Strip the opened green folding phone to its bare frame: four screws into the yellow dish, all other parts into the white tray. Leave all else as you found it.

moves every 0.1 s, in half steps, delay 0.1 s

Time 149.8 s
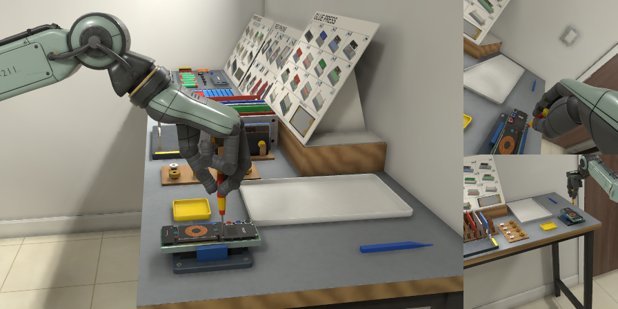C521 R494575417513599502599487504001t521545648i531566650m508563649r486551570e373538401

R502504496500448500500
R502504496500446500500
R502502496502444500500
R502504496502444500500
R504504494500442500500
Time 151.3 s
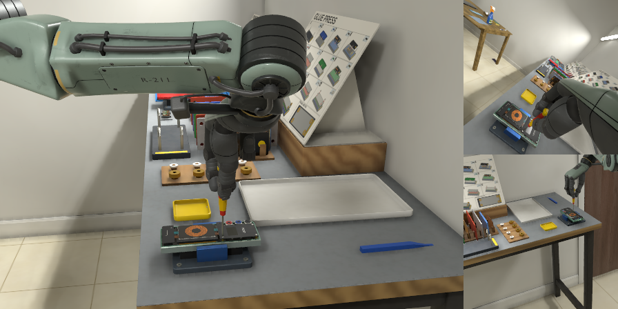C521 R496575415495599513474486596001t521545648i531566650m508563649r486551570e425516391

R504504502500450500500
R502502504500458502500
R500502502498478502500
R500500500
R500494498500506500500
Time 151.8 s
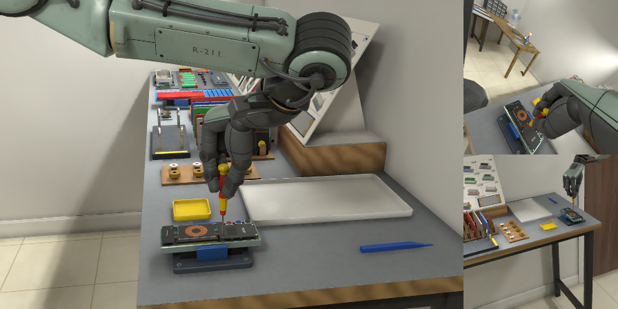C521 R497575416490599510443486581001t521545648i531566650m508563649r486551570e441500394

R498490498500518500500
R498490498500534498500t501504499i499495499
R496496500500544500500t501505499r500499501
R496496498500548500500i499494498
R496496498500554500500t502506498
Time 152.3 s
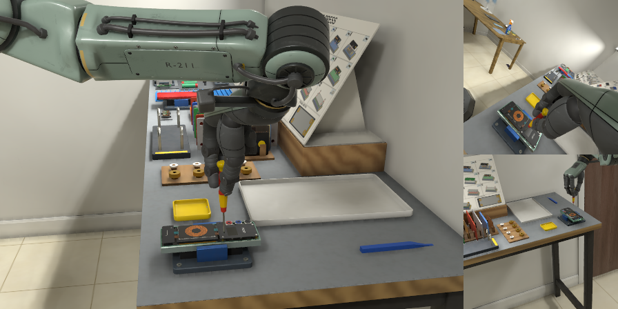C521 R496573415493599512467487594001t521545649i531566651m508563649r486551570e432510392

R494496500502562500500r500500499
R494496500502564498500i498494498
R494496500500566498500m500499500r500501499
R494496502500574500500
R494498504500578500500
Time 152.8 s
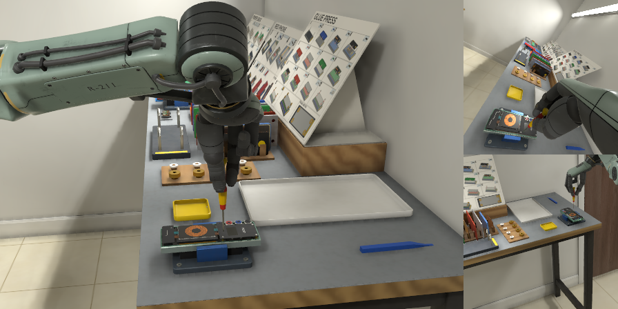C521 R495572415501599513526487596001t521545648i531566651m508563649r486551569e410526392

R494500504500576498500
R496500504500572498500
R496500502500568498500
R496500504500564498500
R498502504498560498500
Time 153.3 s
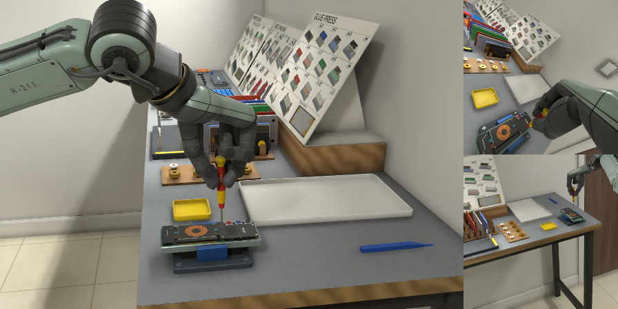C521 R494572416509599510581487557001t522545648i531566651m507563649r486551569e386536397

R498502504498556498500
R498500504498554500500
R500500504498554500500
R502500504498552498500
R500500504498552498500
